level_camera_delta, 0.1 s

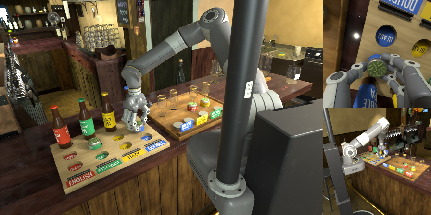R -144 566 919, -1 100 -1, -65 -1 -76, 51, tips 0 -38 175, 30 20 178, 0 36 178, -30 20 178. Base. Camera 622, -2 46 89, 100 4 0

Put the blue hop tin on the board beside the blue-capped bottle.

R500505500500500500485t500526492i500486495m500485497r500486495 B500500500
